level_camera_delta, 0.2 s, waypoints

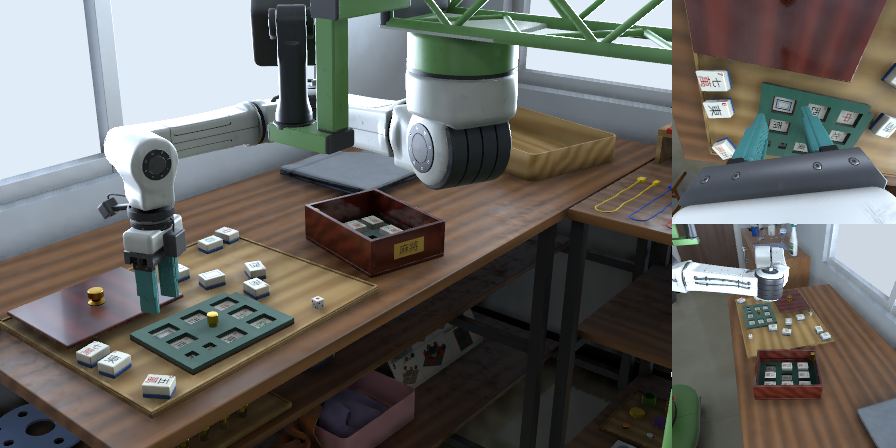R -278 597 1179, 0 100 0, 34 0 94, 48. Base. Camera 675, 0 38 93, 100 1 0

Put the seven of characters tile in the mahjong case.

R449506461500514500500 B500500500
